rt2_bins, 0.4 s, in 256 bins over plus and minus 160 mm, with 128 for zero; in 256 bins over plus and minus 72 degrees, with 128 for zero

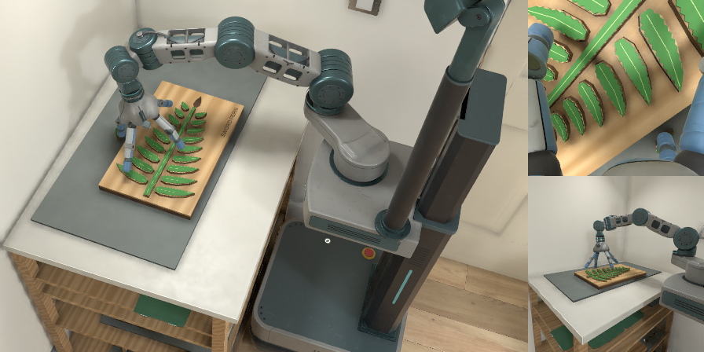R 619 77 66, -23 1 -97, 97 -7 -23, 160, tips 0 -93 157, 124 0 138, 0 93 157, -124 0 139. Base. Camera 91 1109 1491, 11 -58 -81, -95 -29 8

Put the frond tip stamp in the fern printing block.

0 132 126 117 128 128 128 0 128 128 128 128 128 128 128 128 128 128 128 128 128 128 128
